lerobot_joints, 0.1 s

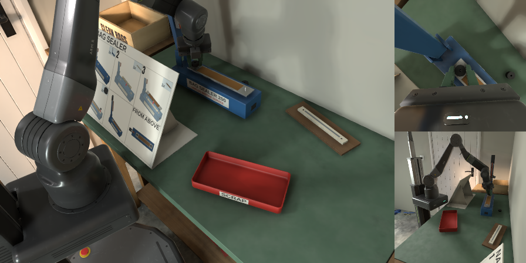R joints -31 46 80 19 40 -50, 572 287 101, 12 31 -94, 93 -38 0, 27. Torso joints 482. Base. Camera 144 -604 736, 29 64 -71, 87 -48 -7
{"j1.pos": -30.9, "j2.pos": 45.5, "j3.pos": 80.0, "j4.pos": 18.5, "j5.pos": 40.0, "j6.pos": -49.7, "grip.pos": 24, "t1.pos": 481.7, "forward.pos": 0.0, "left.pos": 0.0, "turn_left.pos": 0.0}

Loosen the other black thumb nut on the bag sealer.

{"j1.pos": -28.2, "j2.pos": 48.0, "j3.pos": 73.6, "j4.pos": 23.4, "j5.pos": 52.2, "j6.pos": -79.1, "grip.pos": 19, "t1.pos": 482.0, "forward.pos": -0.1, "left.pos": 0.1, "turn_left.pos": 0.0}
